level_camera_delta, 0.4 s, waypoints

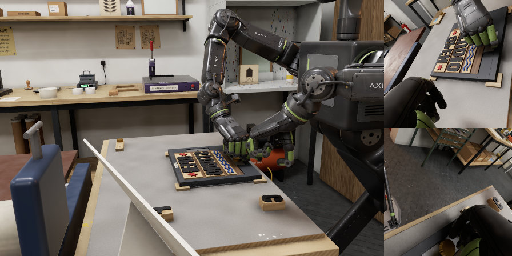R 131 355 938, 0 100 0, 64 0 -77, 17, tips 17 24 106, 17 69 108, 6 44 74, -10 40 66, -21 39 60. L 172 280 709, 0 100 0, 82 0 -57, 21, tips 16 -22 107, 17 -71 108, 6 -44 74, -10 -40 66, -21 -39 59. Base. Camera 386, 0 26 97, 100 2 0

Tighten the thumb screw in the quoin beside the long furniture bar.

R500502500500503500493t500503499i501492497m500500498r500501498l500500499 L500500500500500500501t500500500m500500499r500500499l500500500 B500500500
